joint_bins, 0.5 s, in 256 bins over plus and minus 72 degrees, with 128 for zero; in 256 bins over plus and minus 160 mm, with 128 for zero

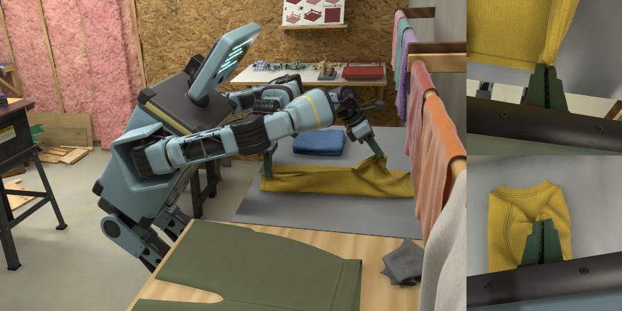R joints 141 5 -94 55 82 -72 43, 739 -17 976, 55 9 -83, 17 -99 0, 3. L joints 140 8 -88 105 104 -85 101, 400 -61 900, 1 -9 -100, 6 -99 9, 3. Torso joints 275. Base. Camera 755 -1351 1512, -32 87 -38, 95 32 -7

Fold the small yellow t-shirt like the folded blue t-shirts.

122 121 131 124 126 136 118 1 127 134 127 135 126 131 128 1 128 128 128 128
